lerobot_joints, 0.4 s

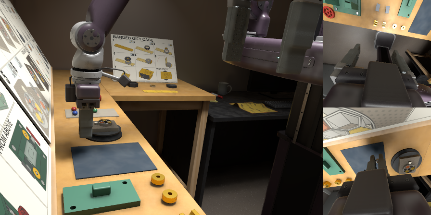R joints -7 63 16 70 0 31 7, 531 -128 55, 0 0 -100, 0 -100 0, 12. L joints 4 3 23 118 0 36 -4, 357 211 287, 0 0 -100, 0 -100 0, 94. Torso joints 881. Base. Camera 600 475 304, -39 -88 -28, -92 37 10
{"right_j1.pos": -7.3, "right_j2.pos": 62.7, "right_j3.pos": 15.9, "right_j4.pos": 70.5, "right_j5.pos": 0.0, "right_j6.pos": 30.8, "right_j7.pos": 7.1, "right_grip.pos": 12, "left_j1.pos": 4.1, "left_j2.pos": 3.0, "left_j3.pos": 22.8, "left_j4.pos": 118.3, "left_j5.pos": 0.0, "left_j6.pos": 35.9, "left_j7.pos": -4.1, "left_grip.pos": 100, "t1.pos": 880.5, "forward.pos": 0.0, "left.pos": 0.0, "turn_left.pos": 0.0}

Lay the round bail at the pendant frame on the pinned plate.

{"right_j1.pos": 2.1, "right_j2.pos": 55.1, "right_j3.pos": 19.1, "right_j4.pos": 78.4, "right_j5.pos": -0.2, "right_j6.pos": 27.7, "right_j7.pos": -2.1, "right_grip.pos": 9, "left_j1.pos": 4.1, "left_j2.pos": 3.1, "left_j3.pos": 22.8, "left_j4.pos": 118.2, "left_j5.pos": 0.0, "left_j6.pos": 36.0, "left_j7.pos": -4.1, "left_grip.pos": 100, "t1.pos": 880.5, "forward.pos": 0.2, "left.pos": 0.1, "turn_left.pos": 0.0}
